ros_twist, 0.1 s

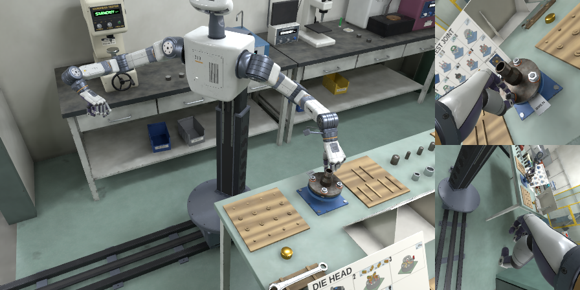R 440 -421 1018, 24 9 -97, -36 93 0, 22, tips 16 21 107, 17 72 108, 7 44 74, -10 40 66, -22 39 60. L 126 606 906, 0 0 -100, -70 -72 0, 5, tips 15 -33 123, 16 -61 125, 7 -45 62, -10 -42 56, -22 -42 51. Base. Camera 1307 775 1906, -67 -41 -61, -52 85 -1

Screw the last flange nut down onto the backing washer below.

right_twist: {linear: {x: 0.000, y: 0.000, z: 0.000}, angular: {x: 0.00, y: 0.00, z: 0.00}}
right_gripper: {position: 0.022}
right_thumb: {thumb_x: 0.000, thumb_y: 0.000, thumb_z: 0.000}
right_index: {index_x: 0.000, index_y: 0.000, index_z: 0.000}
right_middle: {middle_x: 0.000, middle_y: 0.000, middle_z: 0.000}
right_ring: {ring_x: 0.000, ring_y: 0.000, ring_z: 0.000}
right_little: {little_x: 0.000, little_y: 0.000, little_z: 0.000}
left_twist: {linear: {x: 0.000, y: 0.000, z: 0.000}, angular: {x: 0.00, y: 0.00, z: 0.00}}
left_gripper: {position: 0.000}
left_thumb: {thumb_x: -0.030, thumb_y: 0.230, thumb_z: 0.080}
left_index: {index_x: -0.040, index_y: -0.210, index_z: 0.090}
left_middle: {middle_x: 0.000, middle_y: 0.000, middle_z: 0.000}
left_ring: {ring_x: 0.000, ring_y: 0.000, ring_z: 0.000}
left_little: {little_x: 0.000, little_y: 0.000, little_z: 0.000}
cmd_vel: {linear: {x: 0.000, y: 0.000}, angular: {z: 0.00}}
